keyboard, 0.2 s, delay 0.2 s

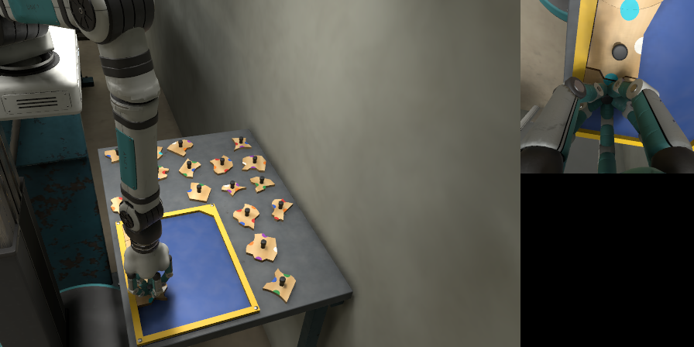R -190 875 651, 0 100 0, 95 0 -30, 10, tips 0 -13 145, 12 -4 145, 7 10 145, -8 11 145, -13 -4 145. Base. Camera 1751, 5 62 79, 100 -9 0

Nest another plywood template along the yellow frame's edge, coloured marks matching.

> f1 z2 thumb 0 -8 4 index 11 -3 6 middle 6 9 6 ring -6 10 6 little -11 -3 6
